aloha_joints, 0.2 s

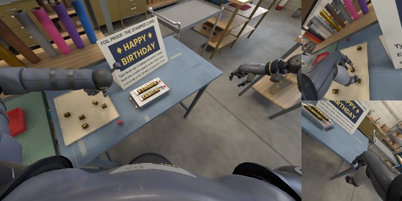R joints 28 66 -20 84 92 -66 -41, 540 -440 132, 4 3 -100, 77 64 5, 21, tips 15 22 125, 15 72 126, 7 43 74, -10 40 66, -21 39 59. L joints 83 50 -105 120 47 -104 136, 467 282 93, 3 4 -100, -45 -89 -5, 21, tips 15 -21 125, 15 -72 126, 6 -43 74, -10 -40 66, -21 -39 60. Torso joints 754. Base. Camera 118 2 601, 52 2 -85, 3 -100 0
[1.441, 0.874, -1.834, 2.096, 0.829, -1.812, 2.381, 0.22, 0.015, -0.021, 0.125, 0.015, -0.072, 0.126, 0.006, -0.043, 0.074, -0.010, -0.040, 0.066, -0.021, -0.039, 0.060, 0.487, 1.144, -0.340, 1.474, 1.613, -1.158, -0.710, 0.22, 0.015, 0.022, 0.125, 0.015, 0.072, 0.126, 0.007, 0.043, 0.074, -0.010, 0.040, 0.066, -0.021, 0.039, 0.059, 0.754, 0.000, 0.000, 0.000]

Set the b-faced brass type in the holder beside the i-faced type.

[1.422, 1.001, -1.852, 2.103, 0.791, -1.770, 2.367, 0.22, 0.015, -0.022, 0.125, 0.015, -0.072, 0.125, 0.006, -0.043, 0.074, -0.010, -0.040, 0.066, -0.021, -0.039, 0.060, 0.488, 1.142, -0.342, 1.472, 1.611, -1.158, -0.711, 0.22, 0.015, 0.022, 0.125, 0.015, 0.072, 0.125, 0.007, 0.044, 0.074, -0.010, 0.040, 0.066, -0.021, 0.040, 0.059, 0.754, 0.000, 0.000, 0.000]
